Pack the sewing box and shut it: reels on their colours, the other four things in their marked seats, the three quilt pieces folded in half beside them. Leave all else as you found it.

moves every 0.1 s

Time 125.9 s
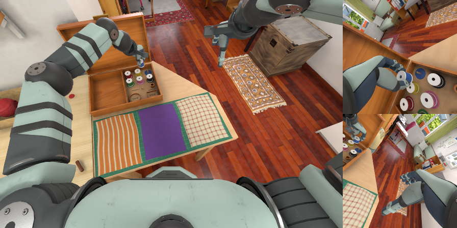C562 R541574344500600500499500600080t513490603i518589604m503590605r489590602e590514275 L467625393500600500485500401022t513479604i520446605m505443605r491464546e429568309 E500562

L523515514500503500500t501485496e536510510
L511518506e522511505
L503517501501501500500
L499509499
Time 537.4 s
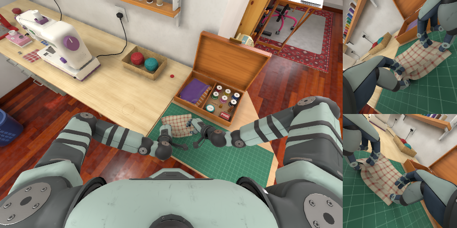C562 R530673320470595507471484594024t512521604i520558605m505558605r491534555e603585297 L502673315514597518517515403024t513479605i520442605m505442605r492466555e429611297 E500562

R499504500 L498503506
R500503500 L498502504
R500502499 L499503500
hold
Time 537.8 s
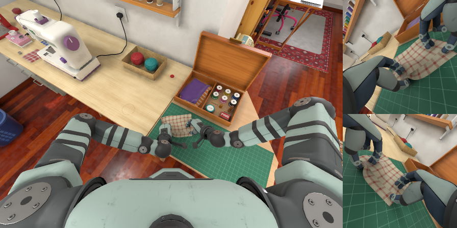C562 R530675320470595507471484594024t512521604i520558605m505558605r491534555e603586297 L502675317514597518517515403024t513479605i520442605m505442605r492466555e429611296 E500562

L500500499
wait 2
R501500499 L498500499
R502501500 L497501499
R504501500 L495501498
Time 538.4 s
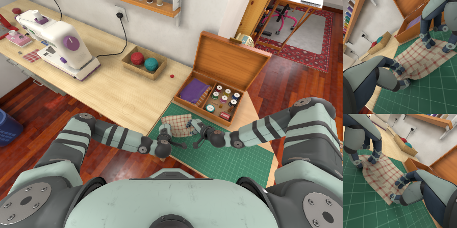C562 R530675320470595507471484594024t513521604i520558605m505558605r491534555e603586297 L502675317515597518517515403024t513479605i520442605m505442605r492466555e428611297 E500562

R505500500 L493500498
R506500501 L493500498
R506500501t499499500 L493500498
R507500501 L492500498t498501500
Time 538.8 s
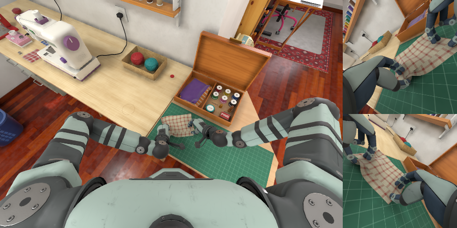C562 R533676321470595507471484594023t513522604i520558605m505558605r491534555e604585296 L499675316515597518517515403023t514478604i520442605m505442605r492466555e427609297 E500562

R506500500t499498501 L493500498
R505500500t498498501 L495500498t497501500
R503500500 L496500499
R502500500
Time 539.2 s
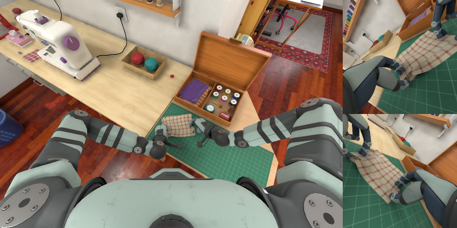C562 R535675321470595507471484594023t514522605i520558605m505558605r491534555e606584295 L497675316515597518517515403023t513478604i520442605m505442605r492466555e425607298 E500562

Rt497497500
Rt496497500
hold
Lt498502500
Rt496497500
Rt495497500
hold
L499497499
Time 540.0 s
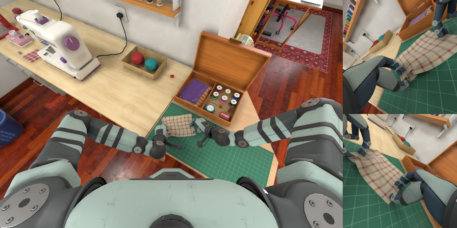C562 R535675321470595507471484594024t513521604i520558605m505558605r491534555e606584295 L497675316514597518517515403024t512479604i520442605m505442605r492466555e425607298 E500562

L500495499
L505495502t501500500
L509497505
L509499506t501499500
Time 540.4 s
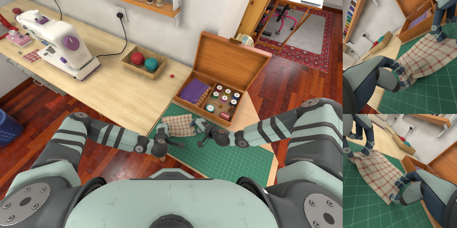C562 R535675321470595507471484594024t513521604i520558605m505558605r491534555e606584295 L499673317514597518517515403025t512480604i520442605m505442605r492466555e425609296 E500562

L507501505t501499500
L504503502
L501505500
hold
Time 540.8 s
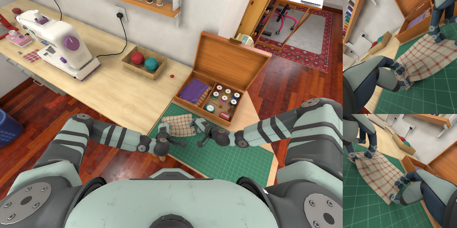C562 R535675321470595507471484594024t512521604i520558605m505558605r491534555e606584295 L501675318514597518517515403024t512479604i520442605m505442605r492466555e427611296 E500562

L500501499
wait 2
L498501499
L497501499
R501500499 L495501499
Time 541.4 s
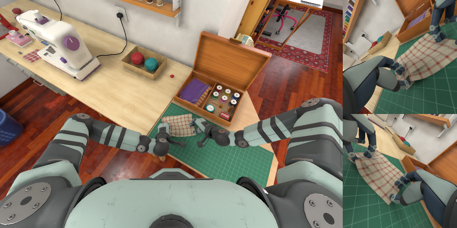C562 R535675322470595507471484594024t512521604i520558605m505558605r491534555e606584295 L500675318515597518517515403024t514479604i520442605m505442605r492466555e427611296 E500562

L494501498
R501500499 L492501497
R501501500 L491500496t497501501
R502501500t498498500 L491500497
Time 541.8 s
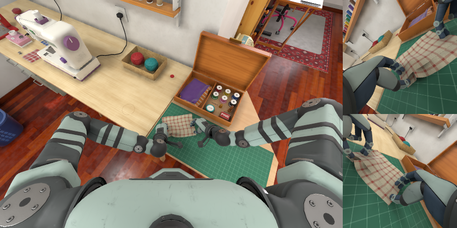C562 R536675322470595507471484594024t512521604i520558605m505558605r491534555e606584295 L497675317515597518517515403023t515478605i520442605m505442605r492466555e425608297 E500562

L492501497t496501500
R502500499 L493501497t496502500
L494501498
R501500500 L495501498t495503500
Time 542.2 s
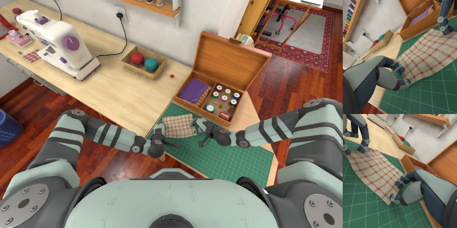C562 R536675322470595507471484594024t512521604i520558605m505558605r491534555e606584295 L495675317515597518517515403023t514478605i520442605m505442605r492466555e424606297 E500562

L495501498
Lt495503500
hold
Rt498499501 Lt495503500
hold
Lt495504500
R500501499 Lt495504500
L498500499
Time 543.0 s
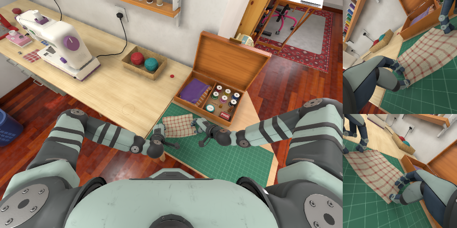C562 R537675322470595507471484594024t513521605i520558605m505558605r491534555e606584295 L494675316515597518517515403023t513478604i520442605m505442605r492466555e423606298 E500562

R500498499 L499497499t495504500
R499494500t498499499 L500494499
R497491503500501500500 L502492502501500500500t500501500
R495490506t501501499 L504491506t503498500
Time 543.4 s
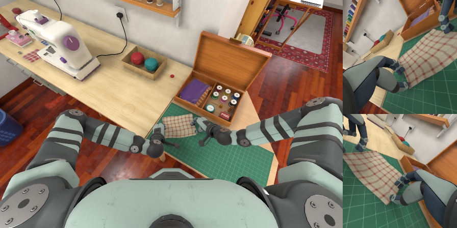C562 R537673322471595507472484595025t511520605i520558605m505558605r491534555e607582295 L494673317514597518517515403027t509482604i520442605m505442605r492466555e423606297 E500562

R492493510 L506494510t504497500
R491497514t502501500 L507498513
R491500515500500499500 L508500514
R492501513 L508501513
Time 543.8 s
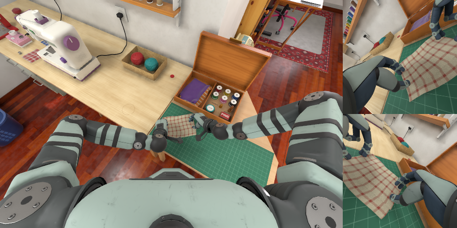C562 R533672328471595507472484595024t512521604i520558605m505558605r491534555e603580298 L498671322514597518517515403024t512479604i520442605m505442605r492466555e422611294 E500562

R493504509 L507504509
R496507505 L504508505
R498508501 L501508501
R500506499 L500506499
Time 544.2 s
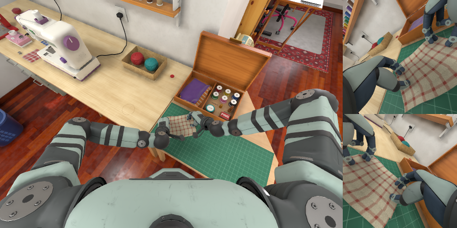C562 R531675331471595507472484595024t513521604i520558605m505558605r491534555e600581300 L499674325514597518517516403024t513479604i520442605m505442605r492466555e424613293 E500562

R500503499 L500503499
hold
hold
R500501498t499499500 L499502498
